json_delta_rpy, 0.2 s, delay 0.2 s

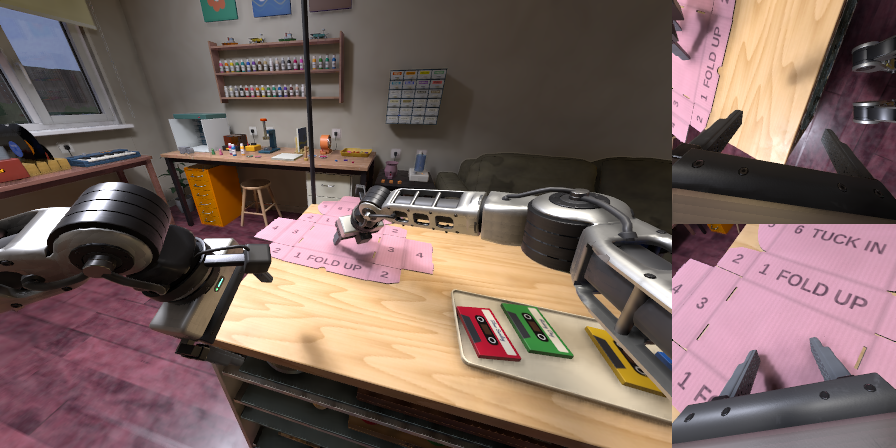R 679 -132 819, 61 14 -78, 23 -97 0, 70. L 380 81 888, 31 -29 -91, -87 29 -39, 110. Base. Camera 129 -13 1169, 87 -13 -47, -15 -99 0

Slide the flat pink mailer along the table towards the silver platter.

{"right": {"position": {"x": -24.6, "y": 16.1, "z": 0.0}, "rotation": {"roll": 0.1, "pitch": 0.0, "yaw": 1.7}}, "left": {"position": {"x": 0.5, "y": 0.0, "z": -5.7}, "rotation": {"roll": 0.0, "pitch": -0.1, "yaw": 0.5}}}
